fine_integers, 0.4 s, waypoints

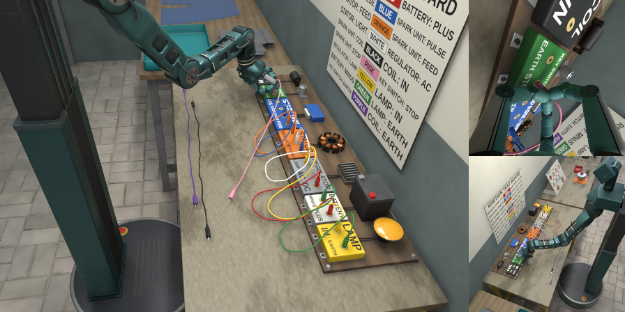R 576 287 63, 77 1 -64, 64 0 77, 1, tips 0 -5 133, 9 5 138, -9 5 138. Base. Camera 232 -894 755, 13 75 -65, 99 -14 3
57637,28707,6326,16989,17054,8057,74,0,-501,13350,880,508,13792,-939,542,13779,0,0,0

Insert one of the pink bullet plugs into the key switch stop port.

57691,28660,6310,16992,17048,8050,1325,0,-1910,13651,1580,908,13591,-1637,941,13578,2,0,-1
